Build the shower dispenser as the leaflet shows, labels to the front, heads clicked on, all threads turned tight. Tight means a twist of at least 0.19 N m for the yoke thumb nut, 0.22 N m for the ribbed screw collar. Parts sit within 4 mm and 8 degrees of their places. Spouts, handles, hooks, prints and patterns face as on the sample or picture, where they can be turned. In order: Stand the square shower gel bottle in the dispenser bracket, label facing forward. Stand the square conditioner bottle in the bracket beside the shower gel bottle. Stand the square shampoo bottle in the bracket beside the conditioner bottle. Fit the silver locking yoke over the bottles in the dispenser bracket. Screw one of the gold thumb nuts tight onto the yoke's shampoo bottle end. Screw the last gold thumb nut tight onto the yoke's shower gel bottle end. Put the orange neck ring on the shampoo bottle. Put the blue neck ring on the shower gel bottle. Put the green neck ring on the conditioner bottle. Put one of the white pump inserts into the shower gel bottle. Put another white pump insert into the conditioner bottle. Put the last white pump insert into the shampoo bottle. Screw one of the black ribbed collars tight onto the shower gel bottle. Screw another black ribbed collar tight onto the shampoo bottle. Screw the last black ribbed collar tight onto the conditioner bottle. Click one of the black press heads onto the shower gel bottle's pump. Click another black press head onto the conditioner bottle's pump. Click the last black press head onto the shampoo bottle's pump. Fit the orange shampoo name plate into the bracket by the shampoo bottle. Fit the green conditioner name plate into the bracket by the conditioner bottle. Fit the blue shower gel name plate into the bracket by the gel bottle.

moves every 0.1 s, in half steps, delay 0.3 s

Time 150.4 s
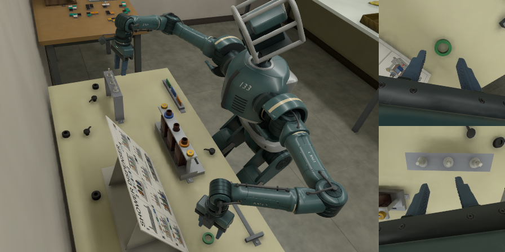C544 R436695537486598489439501579049e489665597 L535732372499600500580500439057e611673370

R474500521500500502500
R490500509
hold
hold
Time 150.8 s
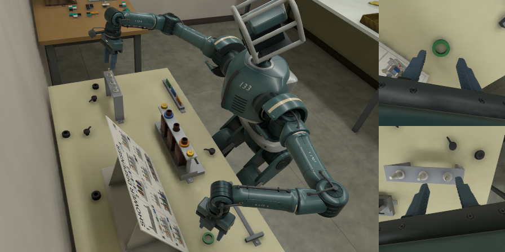C544 R425695545485598487438501578049e489665597 L536733372499600500580500439057e611673371

hold
R500500500 L498514500
L497532503
L499546502
L498548500
